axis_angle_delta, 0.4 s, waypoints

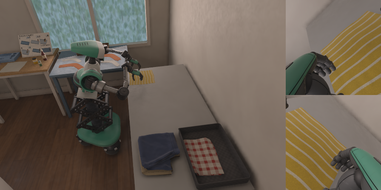R 496 51 51, 1 1 -100, 100 9 1, 53, tips 15 13 125, 21 81 126, 4 81 126, -13 82 121, -28 84 109. L 497 254 50, 0 0 -100, -100 8 0, 54, tips 15 -12 124, 21 -81 125, 4 -82 125, -12 -82 121, -27 -84 109. Base. Camera 423 -1640 1173, 5 78 -62, 99 -12 -6

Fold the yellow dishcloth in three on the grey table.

right position: -0.1 0.0 -1.5; rotation: 0.02 0.14 0.99 0.5; gripper: 5.3; thumb: 0.0 0.0 0.0; index: 0.0 0.0 0.0; middle: 0.0 0.0 0.0; ring: 0.0 0.0 0.0; little: 0.0 0.0 0.0
left position: 0.3 0.0 -1.4; gripper: 5.5; thumb: 0.0 0.0 0.0; index: 0.0 0.0 0.0; middle: 0.0 0.0 0.0; ring: 0.0 0.0 0.0; little: 0.0 0.0 0.0
base: 0.0 0.0 0.0
